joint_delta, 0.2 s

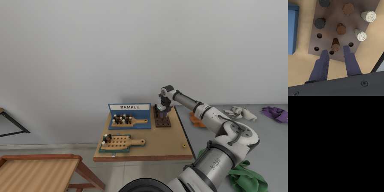R joints 61 93 -94 96 92 -86 1, 760 -125 79, 0 -1 -100, 55 -83 1, 28. Torso joints 634. Base. Camera 257 4 640, 80 3 -60, 4 -100 0

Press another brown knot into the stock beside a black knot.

R500492493501490507502500 T508 B500500500
